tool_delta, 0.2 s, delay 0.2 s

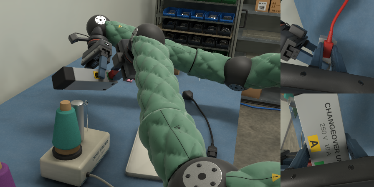R -124 386 964, 1 60 -80, -61 64 47, 71. L -56 361 965, -42 68 60, 28 73 -63, 18. Camera 529, 2 40 91, 100 -5 0

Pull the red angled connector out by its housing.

R500500499500501500490 L501500493499502500483
